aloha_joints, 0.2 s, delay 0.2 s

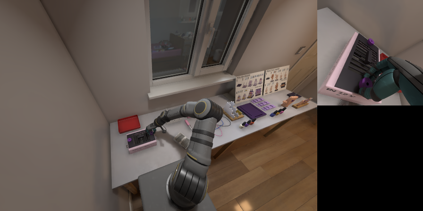R joints 48 53 43 111 9 24 -96, 451 39 93, 0 0 -100, 36 93 0, 20, tips 13 22 104, 20 53 105, 6 56 105. Torso joints 584. Base. Camera 16 131 820, 68 -24 -70, -33 -94 0
[0.846, 0.918, 0.759, 1.944, 0.159, 0.419, -1.676, 0.25, 0.013, 0.022, 0.104, 0.020, 0.053, 0.105, 0.006, 0.056, 0.105, 0.584, 0.000, 0.000, 0.000]

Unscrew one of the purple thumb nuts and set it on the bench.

[0.575, 1.154, 0.751, 1.406, -0.239, 1.244, -2.203, 0.06, 0.013, 0.043, 0.098, 0.019, 0.045, 0.102, 0.005, 0.049, 0.102, 0.584, 0.000, 0.000, 0.000]
